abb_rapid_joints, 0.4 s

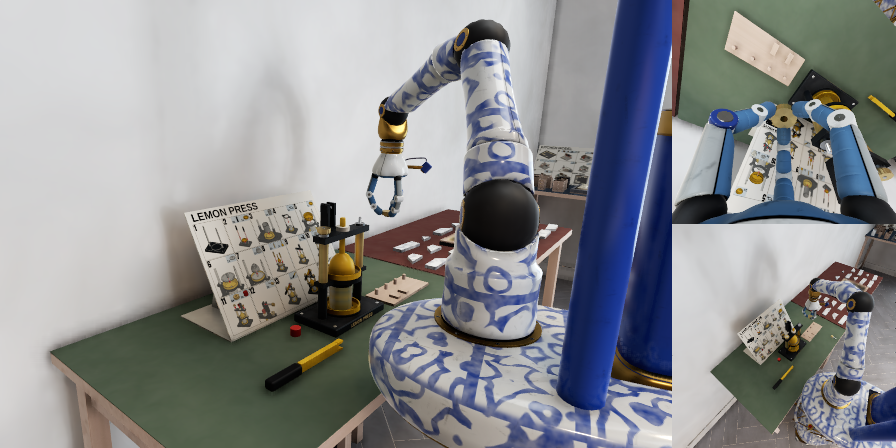R joints 76 34 30 87 -18 63 -118, 352 -417 244, 1 0 -100, 23 97 0, 24, tips 0 -19 146, 17 10 146, -19 10 146. Torso joints 585. Base. Camera 24 691 493, 38 -89 -24, -92 -40 2
MoveAbsJ [75.9,34.0,30.3,87.1,-18.2,63.4,-118.4], vmax, fine, tool0;
g_MoveTo 23.8;
Set_thumb [0.0,-19.2,146.1];
Set_index [16.7,9.5,146.2];
Set_middle [-18.5,10.3,145.9];
Set_torso [585.4];
Set_base [0.0,0.0,0.0];

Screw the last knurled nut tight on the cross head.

MoveAbsJ [78.1,30.2,42.1,92.8,-21.1,65.0,-145.2], vmax, fine, tool0;
g_MoveTo 9.3;
Set_thumb [0.0,-10.0,142.2];
Set_index [3.3,1.9,139.5];
Set_middle [-7.0,4.2,140.5];
Set_base [0.0,0.1,0.0];
